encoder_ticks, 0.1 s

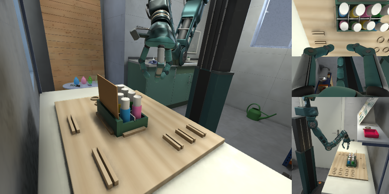R joints -39 23 116 25 -105 153, 376 299 1065, 1 -1 -100, -18 -98 0, 40, tips 0 -28 152, 25 14 153, -25 14 152. Torso joints 790. Base. Camera 536 728 1158, -27 -89 -35, -96 27 8
1600,2308,3365,2333,858,3793,40,0,-28,152,25,14,153,-25,14,152,790,0,0,2048

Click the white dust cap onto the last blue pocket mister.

1511,2320,3364,2283,872,3854,39,0,-27,152,24,14,153,-24,14,152,790,0,0,2048
